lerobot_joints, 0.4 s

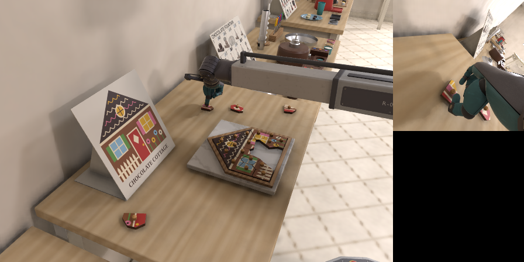R joints -13 84 310 -36 -72 77, 889 101 30, 0 0 -100, 57 -82 0, 11, tips 17 27 104, 17 69 105, 6 36 86, -8 31 78, -18 32 70. Torso joints 670. Base. Camera 29 1027 721, 59 -59 -55, -69 -72 4
{"j1.pos": -13.5, "j2.pos": 83.6, "j3.pos": 310.0, "j4.pos": -35.9, "j5.pos": -72.3, "j6.pos": 76.6, "grip.pos": 11, "thumb_x.pos": 17.3, "thumb_y.pos": 26.8, "thumb_z.pos": 104.0, "index_x.pos": 17.3, "index_y.pos": 68.8, "index_z.pos": 105.3, "middle_x.pos": 5.9, "middle_y.pos": 36.1, "middle_z.pos": 86.4, "ring_x.pos": -8.5, "ring_y.pos": 31.2, "ring_z.pos": 78.1, "little_x.pos": -18.1, "little_y.pos": 32.2, "little_z.pos": 70.1, "t1.pos": 669.6, "forward.pos": 0.0, "left.pos": 0.0, "turn_left.pos": 0.0}

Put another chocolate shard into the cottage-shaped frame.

{"j1.pos": -13.5, "j2.pos": 83.3, "j3.pos": 309.8, "j4.pos": -36.1, "j5.pos": -71.9, "j6.pos": 77.0, "grip.pos": 10, "thumb_x.pos": 17.3, "thumb_y.pos": 28.3, "thumb_z.pos": 104.0, "index_x.pos": 17.3, "index_y.pos": 66.7, "index_z.pos": 105.3, "middle_x.pos": 5.8, "middle_y.pos": 36.2, "middle_z.pos": 86.4, "ring_x.pos": -8.4, "ring_y.pos": 30.9, "ring_z.pos": 77.4, "little_x.pos": -17.9, "little_y.pos": 32.2, "little_z.pos": 70.9, "t1.pos": 669.6, "forward.pos": -0.1, "left.pos": 0.0, "turn_left.pos": 0.0}
